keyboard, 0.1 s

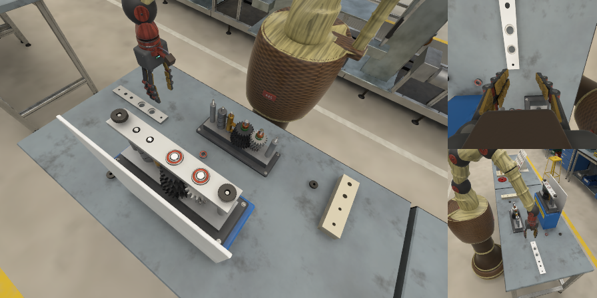R -187 538 562, 2 100 0, 58 -1 81, 66. Base. Camera 675, 7 86 51, 100 -8 0

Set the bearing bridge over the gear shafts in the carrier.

> a21 f6 w8
